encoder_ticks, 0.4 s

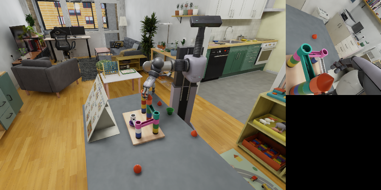R joints 99 83 102 95 -117 -90 51, 477 -466 223, 0 0 -100, 71 -71 0, 61, tips 13 3 105, 20 76 106, 5 76 105, -9 35 51. Torso joints 723. Base. Camera 1197 -569 636, -87 7 -49, 9 100 0
3178,2995,3214,3125,712,1030,2633,61,13,3,105,20,76,106,5,76,105,-9,35,51,723,0,0,2048

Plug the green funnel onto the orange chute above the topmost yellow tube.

3227,2986,3216,3299,698,886,2678,68,13,-1,104,20,79,105,5,80,105,-9,34,54,723,0,0,2048
